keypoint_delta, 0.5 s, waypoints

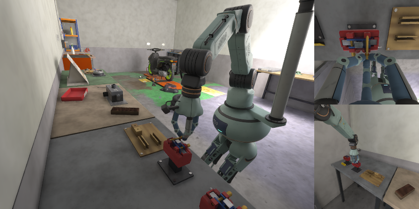R 110 301 453, -2 100 0, 5 0 100, 3, tips 0 -11 146, 10 7 146, -5 3 146. Base. Camera 428, 2 38 92, 100 -4 0

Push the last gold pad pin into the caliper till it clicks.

R499502500500499492501499507t500495500i504502500m496502500 B500500500
